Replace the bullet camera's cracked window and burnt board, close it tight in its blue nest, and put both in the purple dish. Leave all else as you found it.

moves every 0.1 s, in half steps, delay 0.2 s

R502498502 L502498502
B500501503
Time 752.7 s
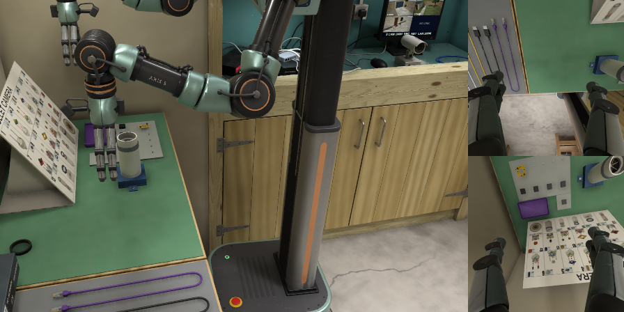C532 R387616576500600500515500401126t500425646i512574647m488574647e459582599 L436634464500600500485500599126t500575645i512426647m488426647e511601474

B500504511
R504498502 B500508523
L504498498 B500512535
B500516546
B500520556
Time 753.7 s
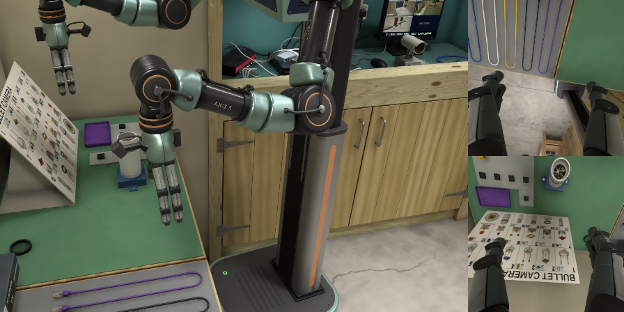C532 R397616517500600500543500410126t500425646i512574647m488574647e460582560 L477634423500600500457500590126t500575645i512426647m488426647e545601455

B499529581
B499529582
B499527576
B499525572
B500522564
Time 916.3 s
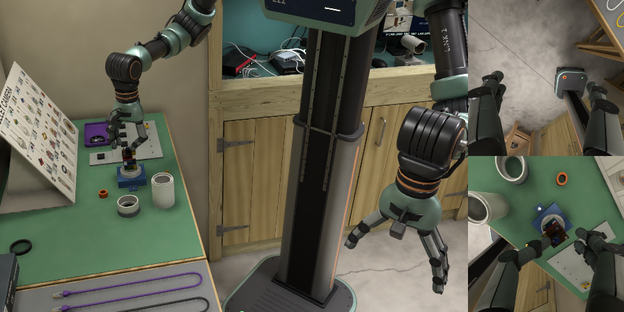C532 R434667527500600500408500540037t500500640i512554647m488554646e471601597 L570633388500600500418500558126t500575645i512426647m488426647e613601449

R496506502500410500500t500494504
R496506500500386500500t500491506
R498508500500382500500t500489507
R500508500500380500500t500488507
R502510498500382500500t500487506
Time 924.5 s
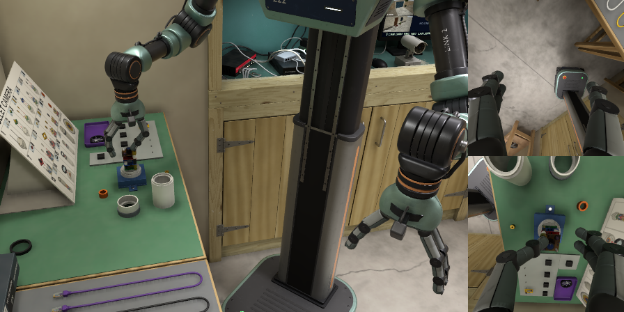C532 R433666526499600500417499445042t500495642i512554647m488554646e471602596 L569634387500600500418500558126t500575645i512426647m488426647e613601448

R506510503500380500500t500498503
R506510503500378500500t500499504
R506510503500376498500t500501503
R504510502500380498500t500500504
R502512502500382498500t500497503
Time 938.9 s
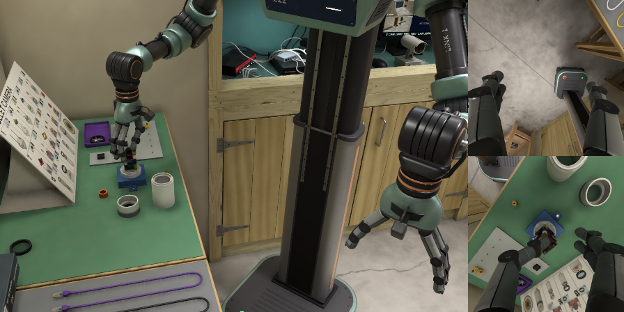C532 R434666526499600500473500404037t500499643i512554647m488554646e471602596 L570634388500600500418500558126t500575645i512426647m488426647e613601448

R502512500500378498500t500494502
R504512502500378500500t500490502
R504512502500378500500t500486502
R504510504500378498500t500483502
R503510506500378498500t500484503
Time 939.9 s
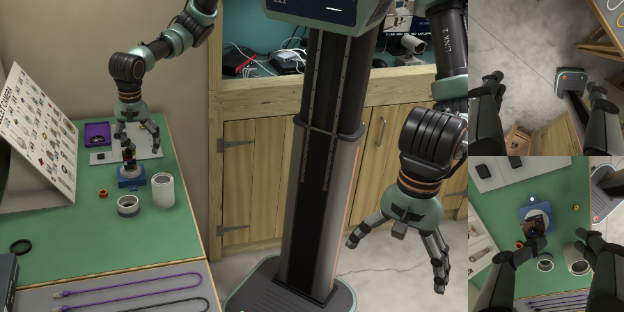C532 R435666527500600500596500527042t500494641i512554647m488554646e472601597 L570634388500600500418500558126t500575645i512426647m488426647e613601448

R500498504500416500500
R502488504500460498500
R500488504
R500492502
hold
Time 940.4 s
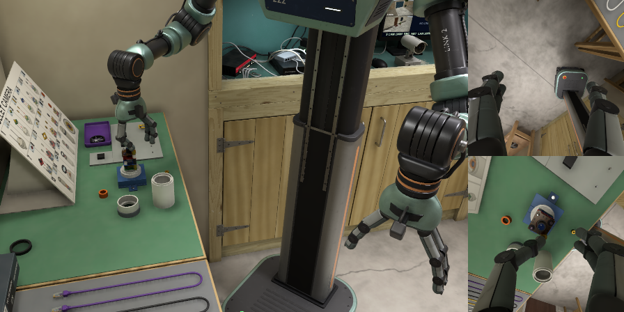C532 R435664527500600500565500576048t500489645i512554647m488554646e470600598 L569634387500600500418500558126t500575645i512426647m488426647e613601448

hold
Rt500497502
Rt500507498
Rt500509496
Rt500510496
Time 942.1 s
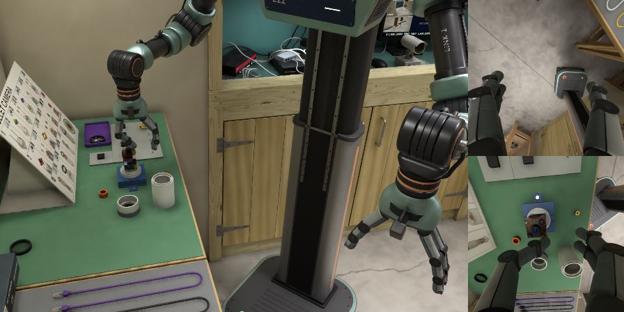C532 R435665527500600500599500512039t500498642i512554647m488554646e471601597 L569634388500600500418500558126t500575645i512426647m488426647e613601449

R498498500500618500500
R500498500500618500500
R500500500500618500500
R498500500500620500500
R498498500500618502500
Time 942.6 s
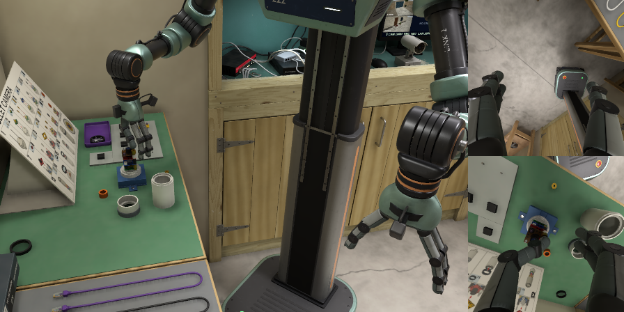C532 R435665526500600500551500414039t500498642i512554647m488554646e471601596 L569634388500600500418500558126t500575645i512426647m488426647e613601449

R498498502500618502500
R500498504500616500500
R500498504498618500500
R498498504500618500500
R498498504500620500500
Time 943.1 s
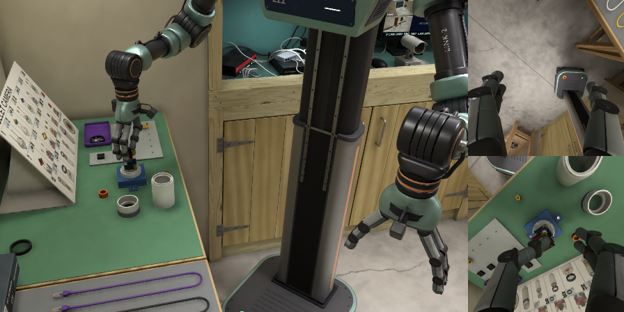C532 R434665526500600500460500408039t500498642i512554647m488554646e471601596 L569634387500600500418500558126t500575645i512426647m488426647e613601449

R500498504500618500500
R502500504500618502500
R502500504500620502500
R504498504498620500500
R504498504498618500500
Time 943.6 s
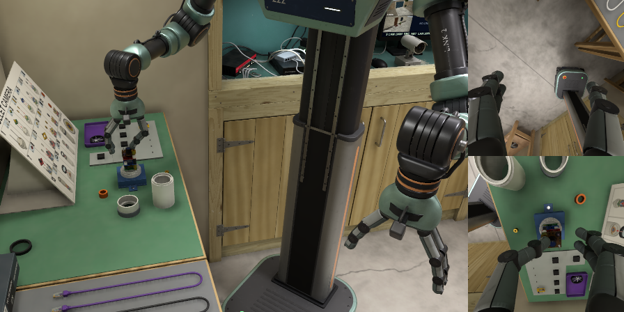C532 R433665526500600501400500500039t500498642i512554647m488554646e470601597 L569634388500600500418500558126t500575645i512426647m488426647e613601449

R502498504500618500500
R502498504500620500500
R504498504500618500500
R506498503500620500500
R506498503500618500500
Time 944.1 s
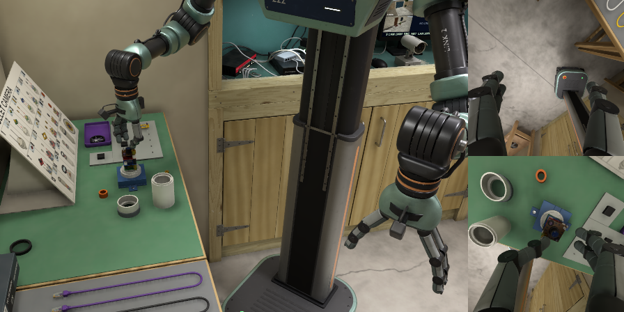C532 R434665527500600500450500587039t500498642i512554647m488554646e470600598 L569634388500600500418500558126t500575645i512426647m488426647e613601449

R504506502500584500500
R502516502500540500500
R502516502
Rt500499501
R502508504502466500500t500496503
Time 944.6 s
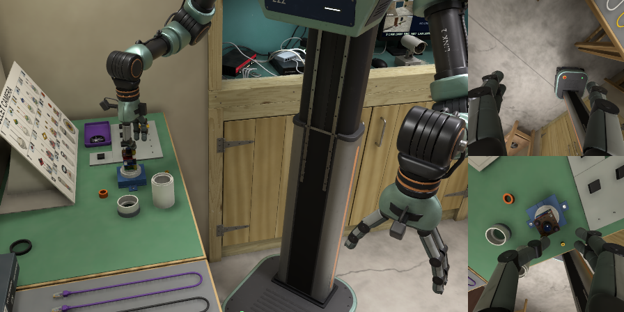C532 R434666527500600500519500598037t500500640i512554647m488554646e471601597 L569634388500600500418500558126t500575645i512426647m488426647e613601449

R499506506502420500500t500494505
R497506506500390500500t500492506
R497508506500380500500t500490507
R498508504502380500500t500488507
R496510502502382498500t500486507
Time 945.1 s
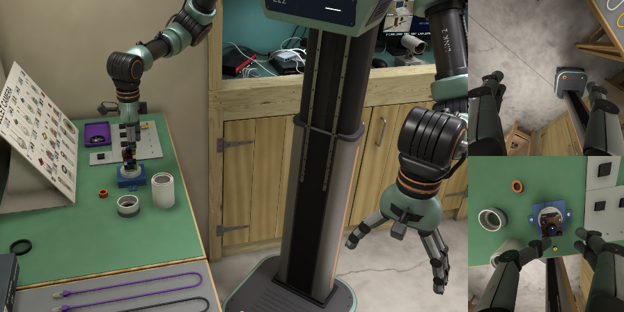C532 R434666527500600500463500593037t500500641i512554647m488554646e471600597 L570634388500600500418500558126t500575645i512426647m488426647e613601449

R496510500500380498500t500484506
R498512500500378498500t500484506
R500512500500378500500t500484505
R502512500500378500500t500486504
R504512500500380500500t500488504
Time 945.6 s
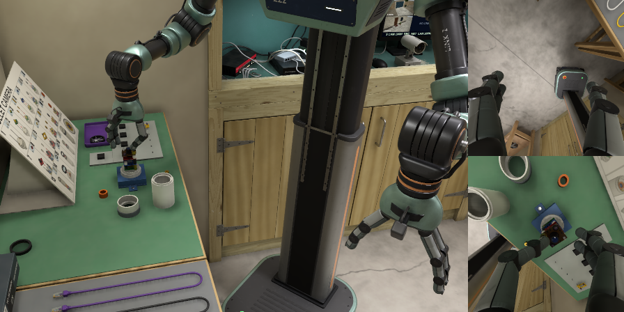C532 R433665527500600500401500515040t500496643i512554647m488554646e470601596 L570634388500600500418500558126t500575645i512426647m488426647e613601448

R504512500500382498500t500492504
R506510503500378498500t500496504
R506510503500378498500t500501503
R506510503500380500500t500504502
R504510502500380500500t500504502
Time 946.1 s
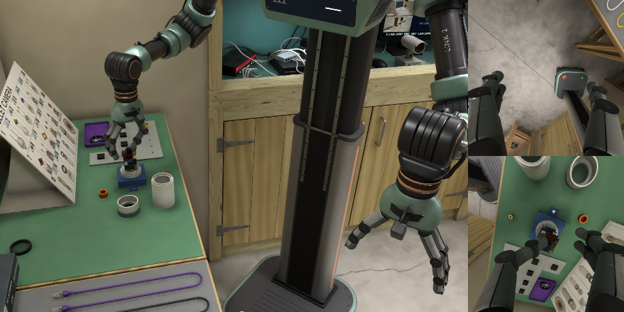C532 R433666526500600500438500421041t500496642i512554647m488554646e471602596 L570634387500600500418500558126t500575645i512426647m488426647e613601449

R504512500500378500500t500503502
R502512500500376500500t500498503
R504512500500380498500t500492504
R504512502500382498500t500486504
R504512502500380498500t500481504
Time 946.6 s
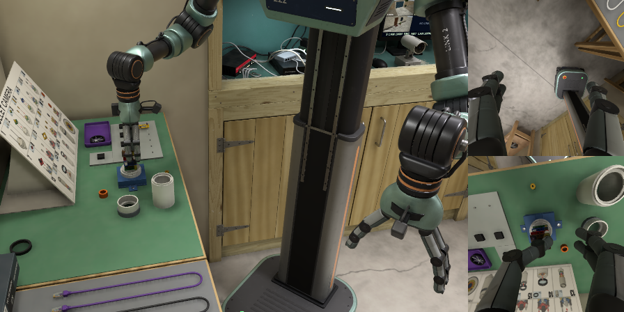C532 R434665526499600500529500404034t500503642i512554647m488554646e472602596 L570634388500600500418500558126t500575645i512426647m488426647e613601448

R503512506500378500500t500479503
R503510506500380500500t500481503
R499510506500380500500t500485504
R495508506500378500500t500491506
R495508506500378500500t500494506
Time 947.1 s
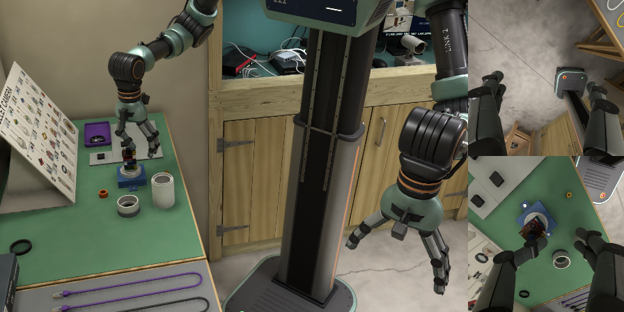C532 R436666526500600500599500487045t500491641i512554647m488554646e472602597 L570634387500600500418500558126t500575645i512426647m488426647e613601448

R495508506500376500500
R496504504500400498500
R498494504502444498500
R500488502
R500490502
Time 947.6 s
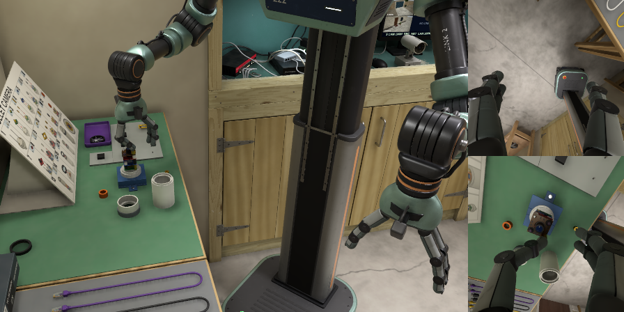C532 R435665527500600500568500574043t500493642i512554647m488554646e471601597 L569634388500600500418500558126t500575645i512426647m488426647e613601448

R502494502t500497501
hold
hold
Rt500508497
Rt500512496
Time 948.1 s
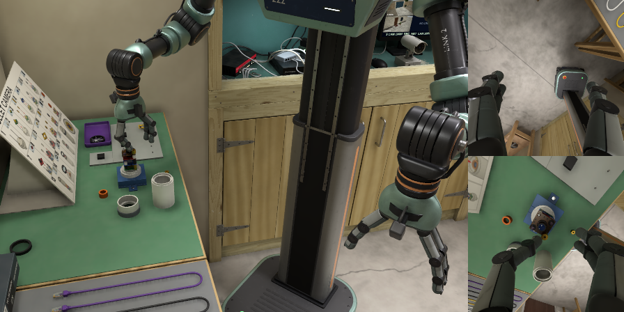C532 R435664527500600501565499576052t500485647i512554647m488554646e470600598 L569633388500600500418500558126t500575645i512426647m488426647e613601449

Rt500512496
hold
hold
hold
hold
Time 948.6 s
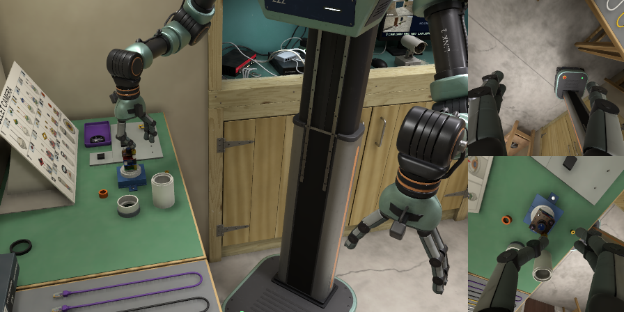C532 R435664527500600501565499576039t500497642i512554647m488554646e470600598 L569634387500600500418500558126t500575645i512426647m488426647e613601448

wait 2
R502500500498548500500
R502502500498594502500
R502502500500618502500
R502500498500618500500
R502498498500620500500
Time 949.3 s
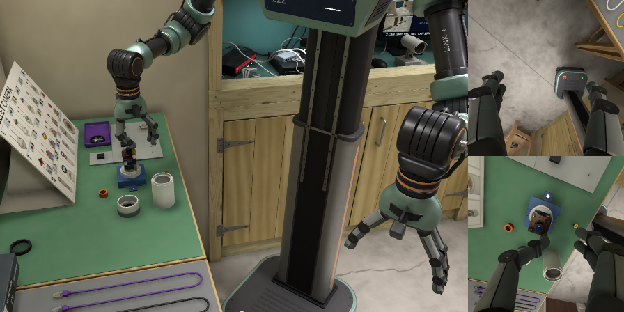C532 R435664527500600500590500543039t500498642i512554647m488554646e471600598 L569634388500600500418500558126t500575645i512426647m488426647e613601449

R500498498500620500500
R500498498500618500500
R498498500500620500500
R498500500500620500500
R498500500500620500500
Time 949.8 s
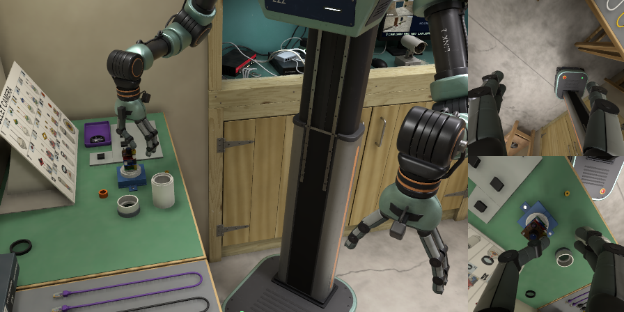C532 R435664526500600500581500441039t500498642i512554647m488554646e471601597 L569634387500600500418500558126t500575645i512426647m488426647e613601449

R498498500500620500500
R498498502500618502500
R498498502500618502500
R500498504498618500500
R500498504498618500500
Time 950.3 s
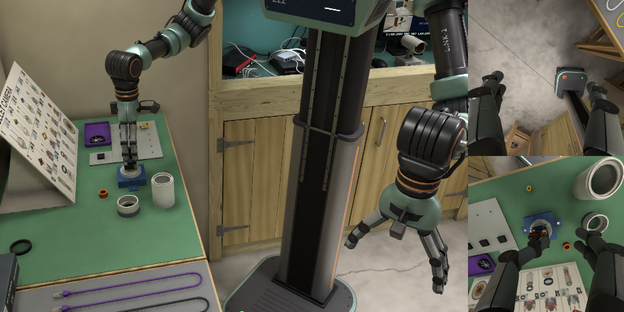C532 R434665526500600501487500401039t500498642i512554647m488554646e471601596 L569634387500600500418500558126t500575645i512426647m488426647e613601449

R499500506500620500500
R500500504500618500500
R500498504500622500500
R500498504500620500500
R502498504500620500500
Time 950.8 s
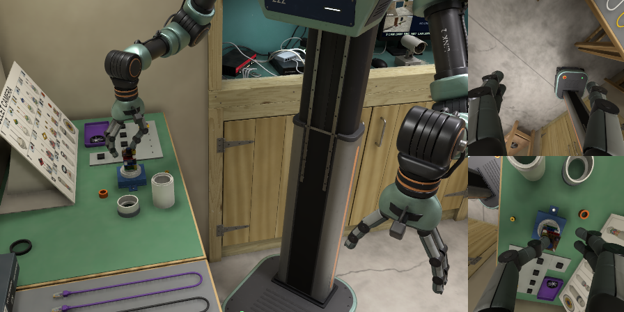C532 R433665526500600500407500463039t500498642i512554647m488554646e470600597 L569634388500600500418500558126t500575645i512426647m488426647e613601449

R504498504500620500500
R504500504500614502500
R502508504500572502500
R502516502500530500500
R502512500
